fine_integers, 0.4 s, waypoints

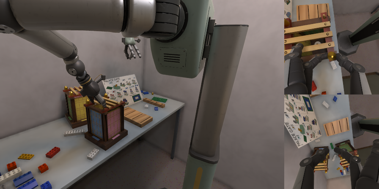R 499 -302 489, -1 0 -100, -92 39 1, 12, tips 0 -16 145, 23 102 129, 0 14 147, -23 101 131. L 409 102 280, -18 -46 -87, -93 38 0, 16, tips 0 18 144, 23 -81 144, 0 -16 145, -23 -87 141. Base. Camera -96 644 604, 42 -84 -34, -89 -46 4
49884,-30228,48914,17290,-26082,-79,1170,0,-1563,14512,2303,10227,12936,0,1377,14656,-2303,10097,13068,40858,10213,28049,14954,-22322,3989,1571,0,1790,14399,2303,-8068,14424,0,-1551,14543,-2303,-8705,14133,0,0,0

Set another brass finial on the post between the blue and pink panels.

49882,-30234,48909,17291,-26080,-82,1152,0,-1535,14488,2303,10276,12971,0,1367,14656,-2303,10260,12893,40800,10142,26252,14957,-22346,3790,105,0,-1094,12868,2303,-8035,14440,0,2600,11793,-2303,-8870,14036,-5,-10,0
